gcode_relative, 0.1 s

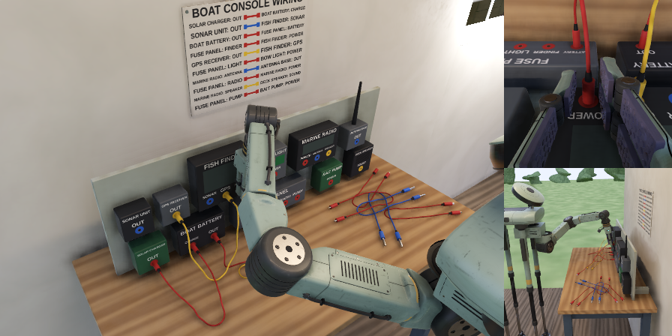R 766 103 188, 22 0 -97, 1 100 0, 23. Base. Camera 52 596 853, 67 -48 -56, -58 -82 1

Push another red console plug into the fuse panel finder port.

G91 G1 X-2.4 Y-0.1 Z1.5
